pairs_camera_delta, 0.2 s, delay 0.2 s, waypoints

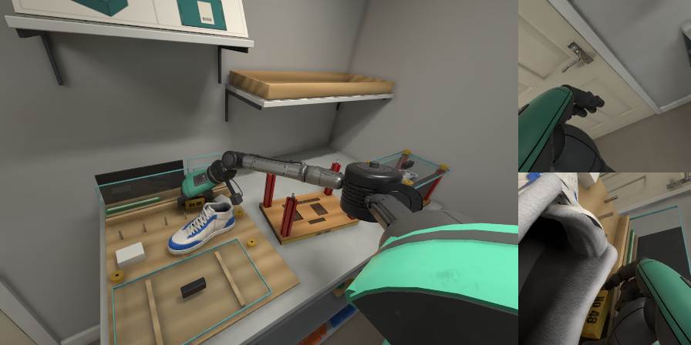R -207 94 692, -27 52 81, -92 11 -38, 49, tips 15 3 124, 15 90 126, 6 43 74, -10 40 66, -21 39 60. L -478 63 48, -9 85 52, 66 44 -61, 96, tips 15 12 123, 21 -106 124, 4 -106 125, -13 -107 122, -28 -104 102. Base. Head -42 26. Camera 491, 9 -85 -52

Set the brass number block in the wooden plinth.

R: position x=+0 y=+0 z=+1 grip=-5 thumb thumb_x=+0 thumb_y=+4 thumb_z=+0 index index_x=+0 index_y=-2 index_z=+0 middle middle_x=+0 middle_y=+1 middle_z=-1 ring ring_x=+0 ring_y=+1 ring_z=-1 little little_x=+1 little_y=+0 little_z=-1 | L: position x=+0 y=+1 z=+1 rotation rx=+0.3 ry=+0.1 rz=-0.1 | base forward=+0 left=+0 turn_left=+0.0
